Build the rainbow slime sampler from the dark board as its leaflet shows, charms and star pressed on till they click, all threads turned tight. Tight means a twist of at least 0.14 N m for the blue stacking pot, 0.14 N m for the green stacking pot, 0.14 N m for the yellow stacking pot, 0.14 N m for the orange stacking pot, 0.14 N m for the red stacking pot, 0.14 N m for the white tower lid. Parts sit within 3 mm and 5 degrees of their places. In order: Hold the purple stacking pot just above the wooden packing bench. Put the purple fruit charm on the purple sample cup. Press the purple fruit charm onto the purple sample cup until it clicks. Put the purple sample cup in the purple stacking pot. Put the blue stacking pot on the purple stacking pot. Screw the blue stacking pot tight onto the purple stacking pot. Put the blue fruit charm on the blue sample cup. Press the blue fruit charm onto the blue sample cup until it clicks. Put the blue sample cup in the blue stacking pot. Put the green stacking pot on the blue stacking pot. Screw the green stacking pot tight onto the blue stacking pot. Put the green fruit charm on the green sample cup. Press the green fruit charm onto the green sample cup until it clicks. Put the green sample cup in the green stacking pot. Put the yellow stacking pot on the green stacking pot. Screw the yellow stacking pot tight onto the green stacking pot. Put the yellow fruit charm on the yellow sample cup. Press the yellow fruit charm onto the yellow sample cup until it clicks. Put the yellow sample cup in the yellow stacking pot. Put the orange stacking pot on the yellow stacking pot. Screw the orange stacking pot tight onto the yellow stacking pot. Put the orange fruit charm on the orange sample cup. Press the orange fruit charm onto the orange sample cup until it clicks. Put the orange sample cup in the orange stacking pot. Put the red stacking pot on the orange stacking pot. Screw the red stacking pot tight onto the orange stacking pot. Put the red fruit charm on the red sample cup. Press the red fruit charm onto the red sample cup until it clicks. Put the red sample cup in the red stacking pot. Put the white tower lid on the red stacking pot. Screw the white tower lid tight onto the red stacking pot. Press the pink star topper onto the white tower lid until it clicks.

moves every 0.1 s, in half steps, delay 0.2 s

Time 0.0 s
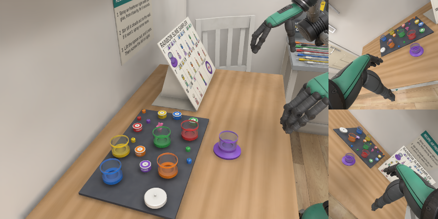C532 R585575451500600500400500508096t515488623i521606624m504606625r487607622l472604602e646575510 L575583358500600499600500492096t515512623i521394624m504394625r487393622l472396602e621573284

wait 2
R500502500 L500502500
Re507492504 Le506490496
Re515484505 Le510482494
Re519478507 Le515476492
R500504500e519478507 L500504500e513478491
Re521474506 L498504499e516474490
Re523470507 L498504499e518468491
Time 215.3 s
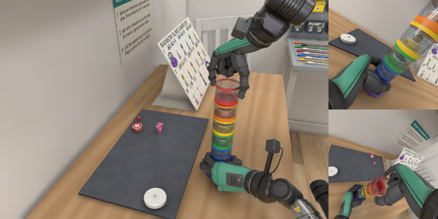C532 R534574384501600500438501579046t515505624i514589625m506544574r490540566l479539559e589509442 L534632387498538593600500502039t515484624i525432625m506427625r490456555l478458551e588615265

R500498500500392500500
R503500499498392499500e540570573
R502502501498392499500
R500500500498392499500
R500500500498392499500
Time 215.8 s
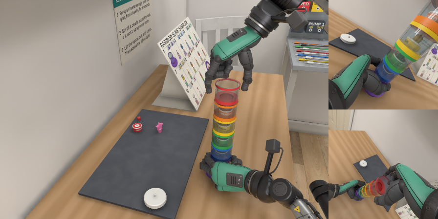C532 R534574384501600501401501483046t515505624i514589625m506544574r490540566l479539559e598526465 L534632387498538593600500502039t515484624i524432625m506428625r490456555l478458551e588615265

R497500501496392498500e484538505
R499500502497392496500
R500498500499392497500
R501498498499390497500e436514463
R499500497499390497500
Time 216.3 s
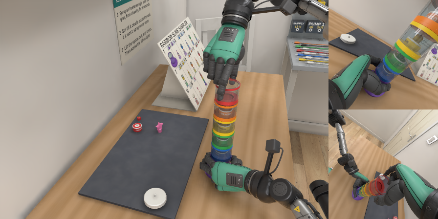C532 R534574385499600501458501409046t515505624i514589625m506544574r490540566l479539559e597538469 L534632387498538593600500502039t515484624i524432625m506428625r490456555l478458551e588615265

R498500499499392497500
R500500500500398496500e429502436
R501498498500410496500
R501498498501436498500
R501500498501468498500
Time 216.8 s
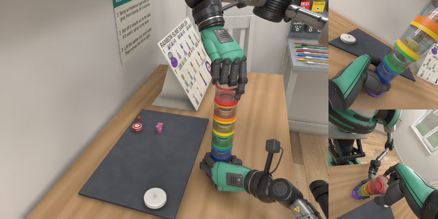C532 R534574385499600500551501414046t515505624i514589625m506544574r490540566l479539559e580541458 L534632387498538593600500502039t515484624i524432625m506428625r490456555l478458551e588615265

hold
hold
R502500501501500498500t500503500i500497500
Rt500505500i500494500
Rt500505500i500494500
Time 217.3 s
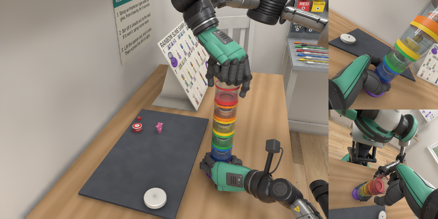C532 R534574384499600499574500433046t515505624i514589625m506544574r490540566l479539559e574542451 L534632387498538593600500502039t515484624i524432625m506428625r490456555l478458551e588615265

Rt500505500i500494500
Rt500504500i500494500
Rt500504500i500495500
Rt500504500i501500500
Rt501502500i501497500
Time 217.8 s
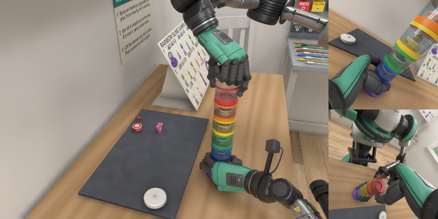C532 R534574385500600500574500433036t515512624i514581625m506544574r490540566l479539559e574542451 L534632387498538593600500502039t515484624i524432625m506428625r490456555l478458551e588615265

Rt501509499i501489499m500500498r500500498l500501499
Rt501515498i502481497m500500497r500500497l501500497
Rt501517498i502480497m500500497r500500497l501501497
Rt501519498i502479497m500500497r500500497
Rt501519497i502480497m500500497r500500497l500500498
Rm500500497r500500497l500500498
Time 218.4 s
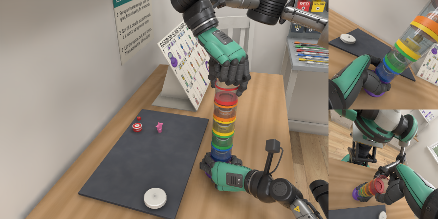C532 R534574384500600500574500433032t515514624i515578625m506544571r490540563l479539556e574542451 L534632387498538593600500502039t515484624i524432625m506427625r490456555l478458551e588615265

Rm500500497r500500497l500500498
R500500500500504500500
R500500500500526500500m500500497r500501498l500501498
R500500500500554500500e534492539
R502500501501582503500m500500497r500501498l500501498
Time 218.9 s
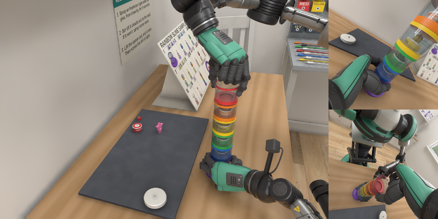C532 R534574384500600500573500432032t515514624i515578625m506544567r490540559l479540554e575542451 L534632387498538593600500502039t515484624i524432625m506428625r490456555l478458551e588615265

R502500501499600502500
R502502501499606502500e573498561
R500502500500608500500m500501499r499501499l500501499
R501502498499610502500e568482538
R501502498499610502500
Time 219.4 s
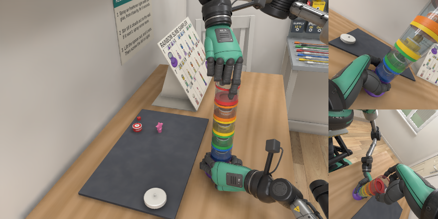C532 R534574385500600501500501400032t515514624i515578625m506544563r491541557l478541551e588541464 L534632387498538593600500502039t515484624i524432625m506428625r490456555l478458551e588615265

R501502498499608502500
R501502498499608502500e529462501
R501502498499608502500
R501502498499610502500
R498502499502610501500t504519497r500501500e475430447
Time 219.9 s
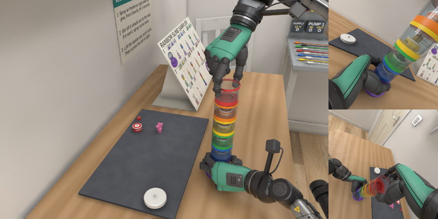C532 R534574385501600500423501436033t514514624i515578625m506545562r490542556l478542551e600534470 L534632387498538593600500502039t515484624i524432625m506428625r490456555l478458551e588615265

R498502499502610501500
R500502500502610501500e458426414
R500502500502610501500
R499502502502610501500e454446399
R500502500503610499500
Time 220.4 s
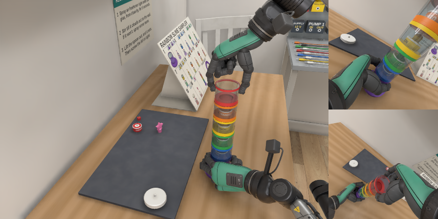C532 R534574384500600499407501538033t515514624i515578625m506545562r490543556l478542551e594518456 L534632387498538593600500502039t515484624i524432625m506428625r490456555l478458551e588615265

R500500500503608499500
R498502499503608499500e460488415
R500502500503596499500
R501500498501580498500e486486437
R500500500500550500500t508519497
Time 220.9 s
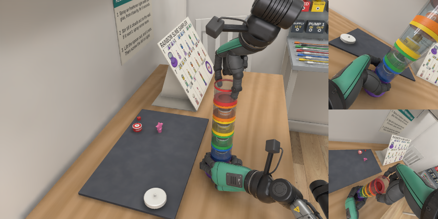C532 R534574385500600499470501595033t513514624i516578625m506545562r490543556l478542551e583509433 L534632387498538593600500502039t515484624i524432625m506428625r490456555l478458551e588615265

hold
Rt511519497
hold
Rt512520497i499481496
Rt513520497
Rt507511499i499489498
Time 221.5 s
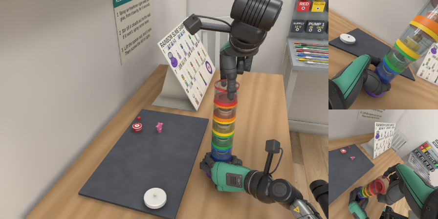C532 R534574384500600500506500600032t510514624i517578626m506545562r490543556l478542551e582508425 L534632387499538593600500501039t515484624i524432625m506428625r490456555l478458551e588615264

Rt501501500i501499500
Rt500499500i501501500
Rt500499500i501501500
Rt500498500i500502500
Rt500498500i500502500
Rt502493500i499508500m500499504r500498502l500499501
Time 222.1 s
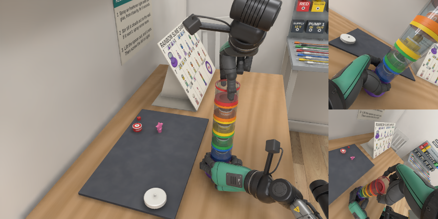C532 R534574384500600500507500600035t509512624i517580625m506545562r490543556l478542551e582508425 L534632387498538593600500502039t515484624i524432625m506428625r490456555l478458551e588615265

Rt504494500m500498507r500498506l501498505
Ri498505500m500499508r500500505l500498504
Rt503499501m500500506r500500503l500500504
Rm500500504r500500502l500499504
Rm500500503r500500502l501499504
Rt501500500r500500502
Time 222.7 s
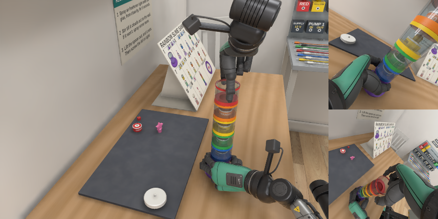C532 R534574384500600500507500600045t513505624i516588626m506543570r490541561l478540555e582508425 L534632387498538593600500502039t515484624i524432625m506428625r490456555l478458551e588615265

Rr500500502
R502490501r500500502
R502474501
R500462500r500499501e513488495
R500460500r500499501e513486493
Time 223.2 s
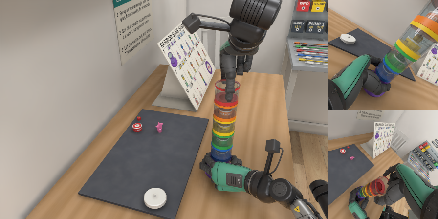C532 R534573385500600500507500600046t515505625i515588626m506543574r490541565l479539559e582508425 L534632387498538593600500502039t515484624i524432625m506428625r490456555l478458551e588615265

R501468498
R501482498
hold
hold
R490494511501494498500t500501500i500498500
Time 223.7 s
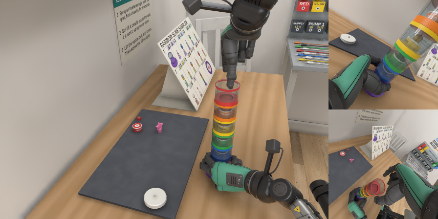C532 R534566384500600500507500600046t515505625i515588626m506543574r490540566l479539559e584505424 L534632387498538593600500502039t515484624i524432625m506428625r490456555l478458551e588615265

R479490525501484498500t500507500i500493500
R457492550500468500500t500511500i500489500
R436502571500452500500t500511500i500489500
R425522583500446500500t500510500i500488500e510524565
R424544585500444500500t500509500i500488500e509530567
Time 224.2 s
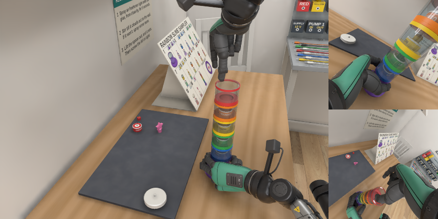C532 R529564390501600500495500600036t515511625i515581626m506543574r490540566l479539559e585506428 L534632387498538593600500502039t515484624i524432625m506428625r490456555l478458551e588615265

R428564578501446503500t500509500i500494500e503544571
R432578574501450503500t500505500i500497500e495562573
R436586571501452503500t500504499i500493499e495568569
R436588571499452502500t500501500i500497500e498576566
R436586571499452502500t500503499i500497499e502574559
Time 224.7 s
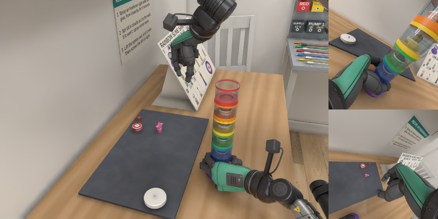C532 R510577410501600500450500586015t515525625i515568626m506543574r490540566l479539559e585516446 L534632387498538593600500502039t515484624i524432625m506428625r490456555l478458551e588615265

R436588571499452502500t500510498i501491498m500500498r500500498l500500499e500576549
R434584570501452503500t500501500i500499500m500500501r500500501l500500501e504572542
R435588573501452503500t501505499i501495499m500500499r500500499l500500499e500568531
R435586573499452502500t500497501i499506501m500500501r500500501l500500501e496556521
R436586571499452502500e487554507
